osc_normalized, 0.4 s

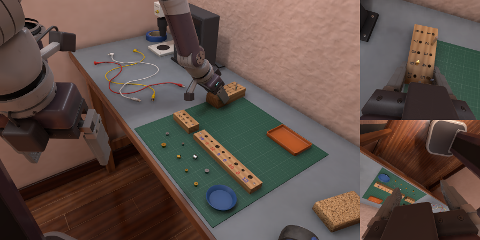R 358 -2 269, -6 26 -96, -94 -34 -3, 94. L 428 597 36, 29 51 -81, 87 -50 0, 59. Camera 617 -199 549, -31 73 -61, 92 39 1

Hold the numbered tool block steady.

[0.024, 0.089, -0.021, 0.027, -0.066, 0.265, -0.92, 0.002, -0.001, 0.105, 0.000, 0.000, 0.000, -0.05]
